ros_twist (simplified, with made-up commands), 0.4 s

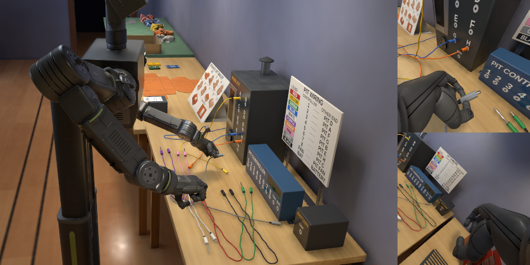R 297 -409 343, 31 15 -94, 85 40 35, 13, tips 14 22 91, 14 58 91, 6 37 62, -9 34 56, -18 33 50. L 436 302 99, 62 -38 -69, -29 -92 25, 3, tips 16 -27 90, 16 -47 92, 5 -38 53, -9 -36 47, -18 -35 43. Base. Camera 234 -1371 994, 6 91 -42, 100 -4 5

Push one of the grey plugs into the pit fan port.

right_twist: {linear: {x: 0.009, y: 0.018, z: 0.003}, angular: {x: -0.01, y: 0.01, z: 0.00}}
right_gripper: {position: 0.013}
right_thumb: {thumb_x: 0.000, thumb_y: 0.000, thumb_z: 0.000}
right_index: {index_x: 0.000, index_y: 0.000, index_z: 0.000}
right_middle: {middle_x: 0.000, middle_y: 0.000, middle_z: 0.000}
right_ring: {ring_x: 0.000, ring_y: 0.000, ring_z: 0.000}
right_little: {little_x: 0.000, little_y: 0.000, little_z: 0.000}
left_twist: {linear: {x: 0.007, y: 0.014, z: -0.008}, angular: {x: -0.01, y: 0.01, z: 0.00}}
left_gripper: {position: 0.000}
left_thumb: {thumb_x: 0.000, thumb_y: 0.000, thumb_z: 0.000}
left_index: {index_x: 0.000, index_y: 0.000, index_z: 0.000}
left_middle: {middle_x: 0.000, middle_y: 0.000, middle_z: 0.000}
left_ring: {ring_x: 0.000, ring_y: 0.000, ring_z: 0.000}
left_little: {little_x: 0.000, little_y: 0.000, little_z: 0.000}
cmd_vel: {linear: {x: 0.141, y: 0.185}, angular: {z: 0.376}}
